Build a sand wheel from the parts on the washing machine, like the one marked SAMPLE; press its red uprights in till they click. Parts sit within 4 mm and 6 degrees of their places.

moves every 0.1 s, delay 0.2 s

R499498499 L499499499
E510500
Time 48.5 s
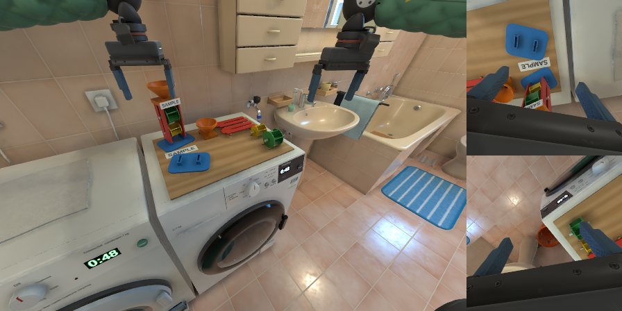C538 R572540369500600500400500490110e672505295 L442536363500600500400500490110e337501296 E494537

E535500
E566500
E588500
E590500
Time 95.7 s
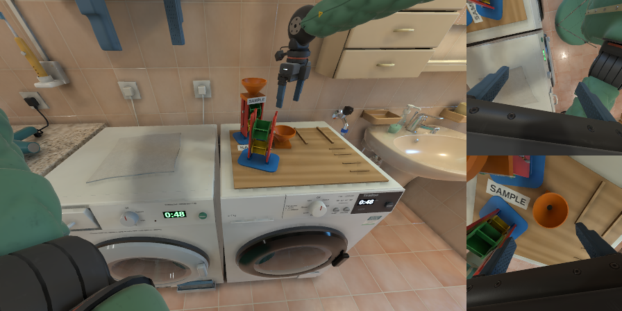C538 R551556394500600499578500562098e617465292 L472504316501600500466500406110e359495338 E521537

R505542502501509500503e509529522
R504532502501507500500e510527520
R503522501500505500500e503518515
R501509499
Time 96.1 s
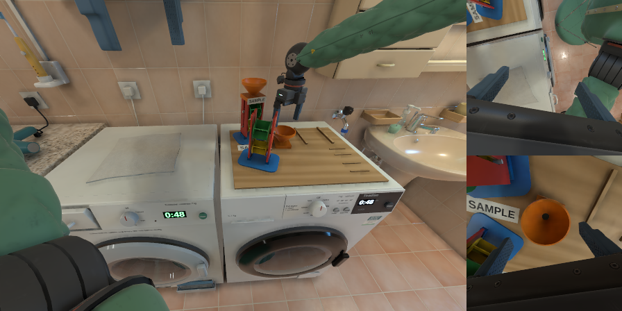C538 R553574396500600500586500551108e620473298 L472504316501600500466500406110e359495338 E521537

R500502498
hold
hold
hold
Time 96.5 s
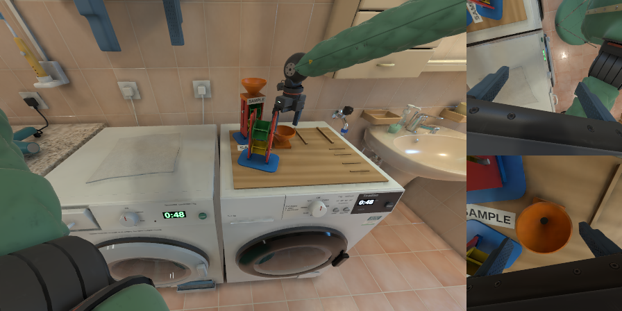C538 R553577396500600499587500549108e620475299 L472504316501600500466500406110e359495338 E521537

hold
hold
R501498499
hold
hold
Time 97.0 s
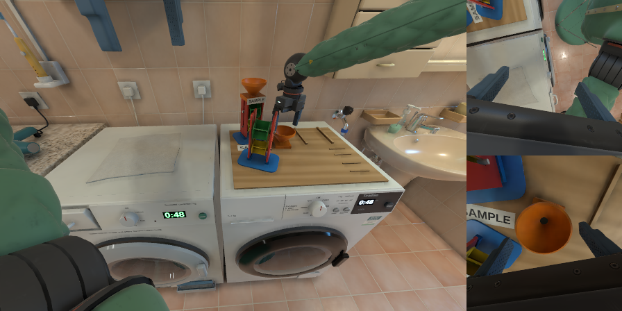C538 R553577396500600499587500549108e620475299 L472504316501600500466500406110e359495338 E521537

hold
R501507498501501500500
R500515498
R500516499
R501511499
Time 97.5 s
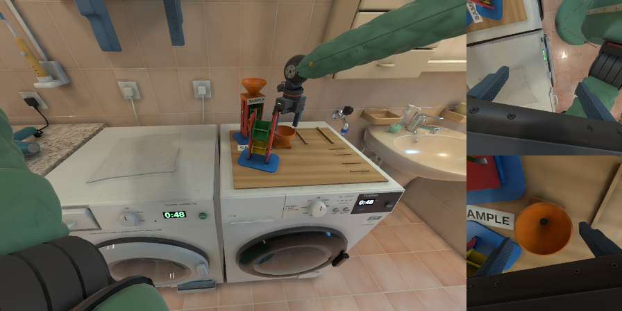C538 R553581396500600500587500549108e621476300 L472504316501600500466500406110e359495338 E521537

R501505499
hold
R500498498
R500498498500500500460
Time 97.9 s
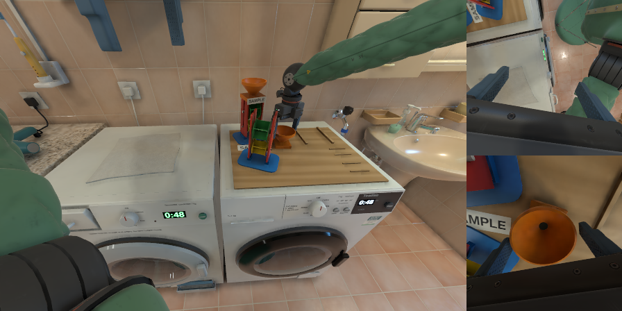C538 R553584396500600500587500549108e621477301 L472504316501600500466500406110e359495338 E521537

R500499499500500500460
R500499499500500500460
R501499499500500500460
R501499499500500500490
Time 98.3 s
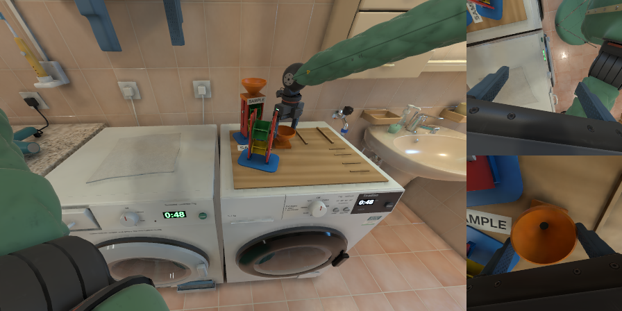C538 R553584396500600500587500548095e621477301 L472504316501600500466500406110e359495338 E521537

R501499499501500500490
R501493499501500500490
R501482498500500500500
R501470496500496500500
R503462491500491500500e505493490
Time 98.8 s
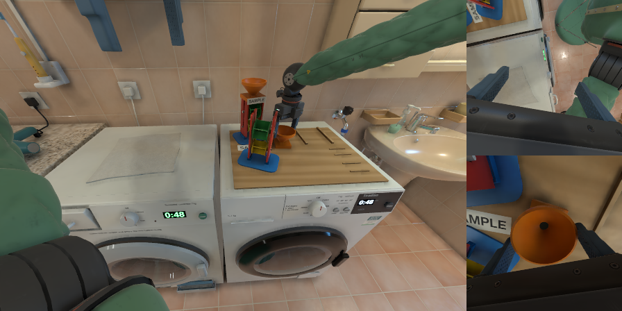C538 R553582396500600501587499549095e621476300 L472504316501600500466500406110e359495338 E521537

R504458487500486500500e508493487
R505454485500483500500e511494486
R505455485500482500500e511496487
R506454485499481500500e511496487
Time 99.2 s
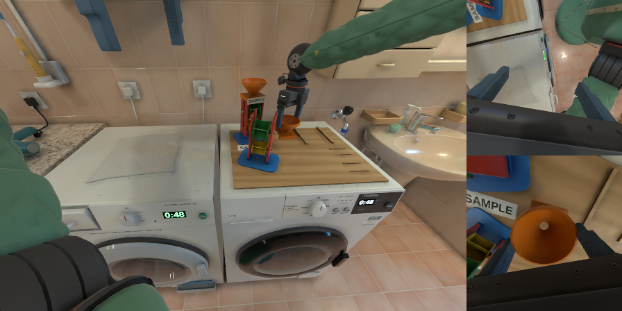C538 R554566393500600501579499562095e625471292 L472504316501600500466500406110e359495338 E521537

R503456484499482500500e508497489
R499458484500482500500e506497490
R494464484500482500500e503498494
R490467484500481500500e502498497
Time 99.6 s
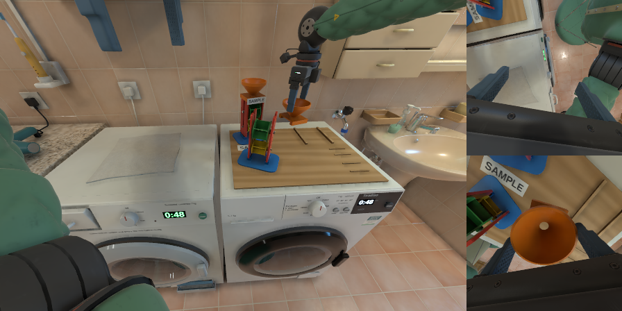C538 R556547386500600501559499581095e630468284 L472504316501600500466500406110e358496338 E521537

R485473483500481500500e499499501
R481478483499482500500e496500504
R476483484499482500500e493501507
R471488484500482501500e491501510
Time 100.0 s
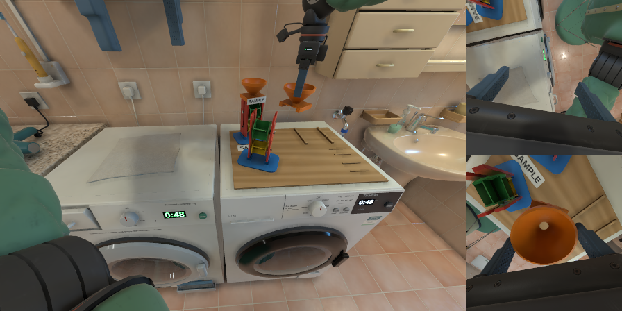C538 R550534380500600501533499594095e630466282 L472504316501600500466500406110e358496338 E521537

R467491482500481501500
R465493482500481500500
R466495483500483500500
R466497484500483500500e486502515
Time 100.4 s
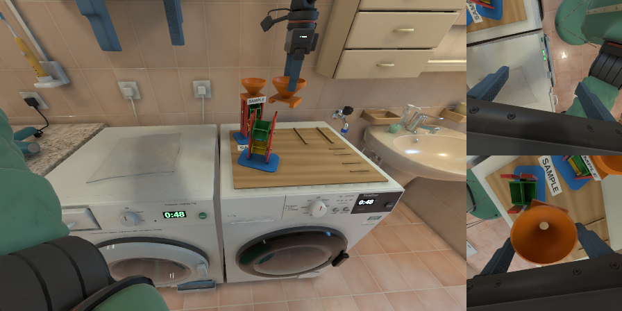C538 R537530373500600500506500600095e627465284 L472504316501600500466500406110e359496338 E521537

R476503488500488501500e489503513
R488512492500494501500
R498514496
R501507498500499500500
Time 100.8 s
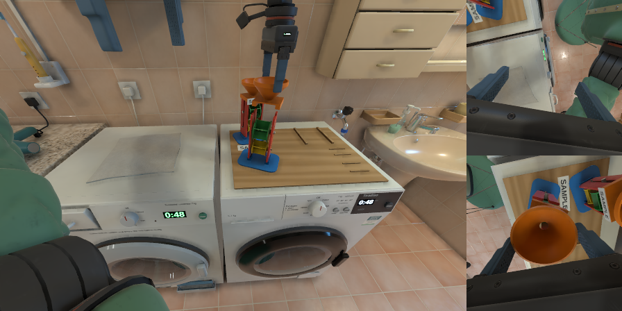C538 R525531368500600500485500599095e623465288 L472504316501600500466500406110e359495338 E521537

hold
hold
hold
hold
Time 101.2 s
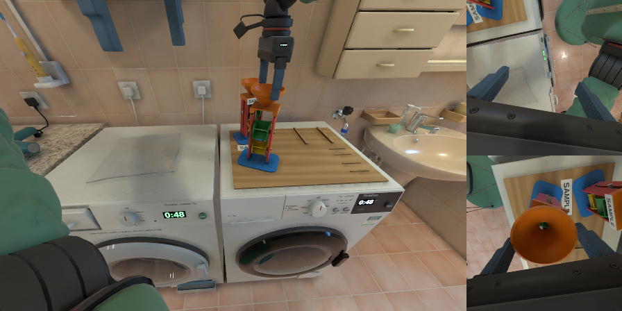C538 R525534367500600500483500599095e623466288 L472504316500600500466500406110e359495338 E521537

R501502500
R502506500
R501507499
R501506499
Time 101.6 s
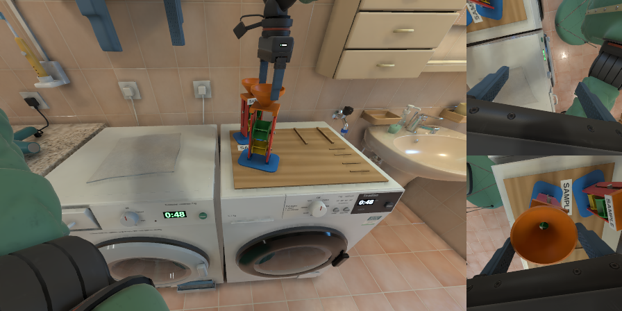C538 R525535368500600500484500599095e624467289 L472504316501600500466500406110e359495339 E521537

R501506499
R501506498
R501504498
hold
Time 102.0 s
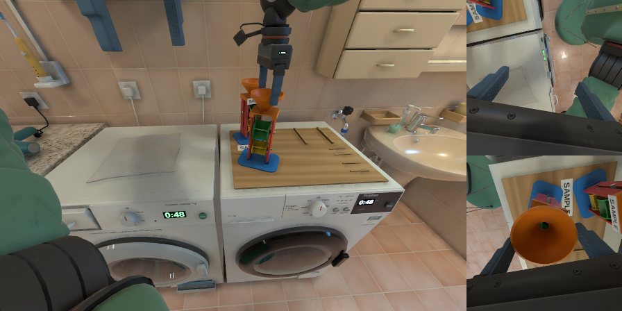C538 R525538368500600500484500599095e624468290 L472504316501600500466500406110e359495338 E521537

hold
R500500499500500500515
hold
hold
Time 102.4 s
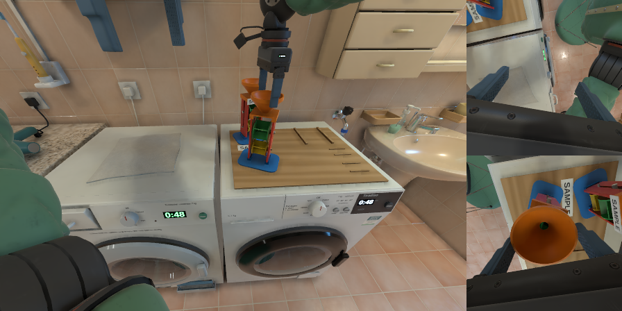C538 R525539368500600500484500599095e624468290 L472504316501600500466500406110e359496339 E521537

hold
R501493498
R501483497e496497499
R501473495e496493495
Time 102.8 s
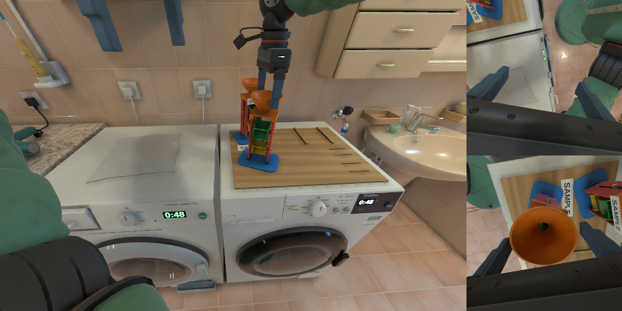C538 R525539368500600500484500599110e624468290 L472504316501600500466500406110e359495338 E521537

R501465490e497491492
R502463487e499491491
R502464485e499492491
R502469487e499493492
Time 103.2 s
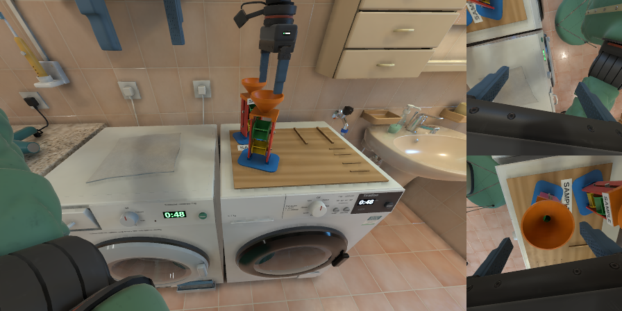C538 R525525364500600500484500599110e624463285 L472504316501600500466500406110e359495338 E521537

R501477489
R501485493
hold
hold
